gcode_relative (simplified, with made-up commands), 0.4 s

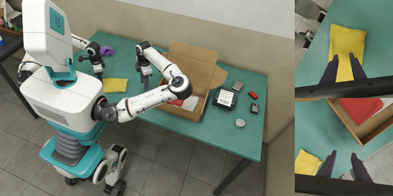R 378 -238 146, 0 0 -100, -73 -68 0, 45. L 365 67 57, 0 2 -100, 75 66 2, 33. Base. Camera -360 -579 1018, 58 25 -77, 40 -91 1

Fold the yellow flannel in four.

T1 G91 G1 X-9.4 Y-31.8 Z13.3 A0.3 B0.3 C12.5 S48.0
T2 G91 G1 X16.7 Y-32.0 Z-3.3 A0.6 B-0.5 C16.4 S33.1
